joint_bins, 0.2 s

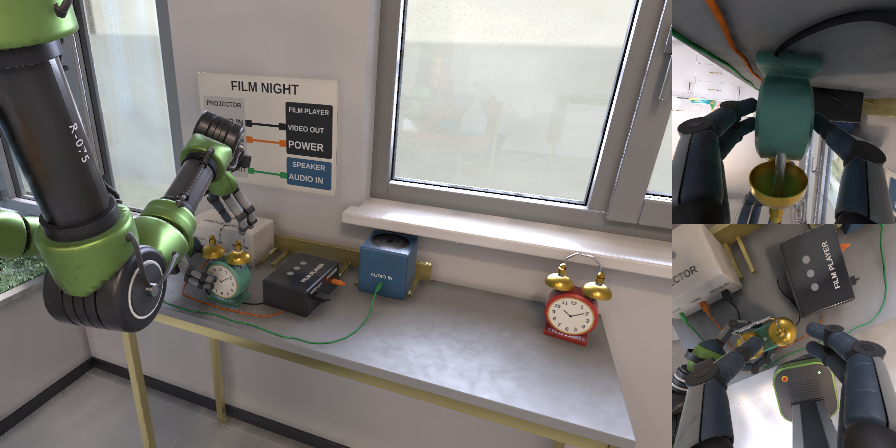R joints -23 4 111 26 -76 116, 538 -2 213, 37 -2 -93, -14 -99 -4, 48, tips 0 -33 145, 12 32 146, -12 32 146. L joints 5 0 71 83 -40 156, 537 65 62, 16 -89 -42, 98 17 0, 55, tips 0 36 145, 12 -36 146, -12 -36 146. Torso joints 696. Base. Camera -94 -657 578, 78 49 -38, 54 -84 2

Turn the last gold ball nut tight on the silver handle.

148 99 162 163 141 102 100 128 128 128 128 128 128 128 128 128 137 126 134 122 119 133 161 128 135 128 128 122 128 128 122 128 128 128 128 128
